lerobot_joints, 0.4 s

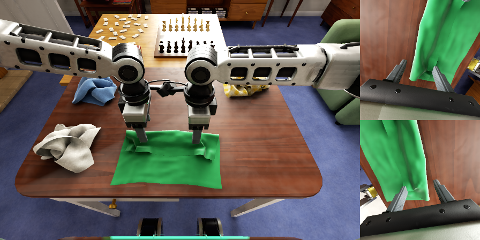R joints 79 24 -94 105 82 -85 -8, 370 -44 857, -7 -1 -100, 100 0 -7, 66. L joints 94 32 -112 110 91 -71 -13, 375 103 857, -7 0 -100, -100 -1 7, 66. Torso joints 399. Base. Head 0 54. Camera 112 0 1262, 58 0 -81, 0 -100 0
{"right_j1.pos": 79.0, "right_j2.pos": 23.5, "right_j3.pos": -94.3, "right_j4.pos": 104.6, "right_j5.pos": 81.9, "right_j6.pos": -85.3, "right_j7.pos": -8.4, "right_grip.pos": 60, "left_j1.pos": 93.9, "left_j2.pos": 31.8, "left_j3.pos": -111.9, "left_j4.pos": 109.6, "left_j5.pos": 90.5, "left_j6.pos": -71.2, "left_j7.pos": -13.2, "left_grip.pos": 60, "t1.pos": 399.3, "forward.pos": 0.0, "left.pos": 0.0, "turn_left.pos": 0.0, "pan.pos": 0.0, "tilt.pos": 54.4}

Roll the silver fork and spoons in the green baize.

{"right_j1.pos": 76.3, "right_j2.pos": 23.1, "right_j3.pos": -98.2, "right_j4.pos": 105.1, "right_j5.pos": 77.0, "right_j6.pos": -80.9, "right_j7.pos": -6.4, "right_grip.pos": 60, "left_j1.pos": 90.0, "left_j2.pos": 30.4, "left_j3.pos": -114.3, "left_j4.pos": 109.5, "left_j5.pos": 84.5, "left_j6.pos": -67.8, "left_j7.pos": -10.0, "left_grip.pos": 60, "t1.pos": 398.7, "forward.pos": -0.1, "left.pos": 0.0, "turn_left.pos": 0.0, "pan.pos": 0.1, "tilt.pos": 54.5}
